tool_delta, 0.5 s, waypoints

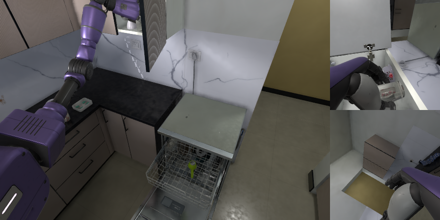R -26 507 34, 20 -17 96, 98 -2 -21, 168, tips 26 -19 216, 37 182 218, 7 183 219, -22 184 213, -49 181 180. L -196 399 1505, 32 55 78, -93 1 37, 61, tips 26 -36 218, 42 -123 220, 11 -123 219, -18 -74 98, -39 -73 89. Camera 1949, -2 65 76, 100 2 0

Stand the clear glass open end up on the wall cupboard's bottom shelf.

R500500500t500500500 L501500501500500500515t501506500i500491500m500491500r500503507l501502505
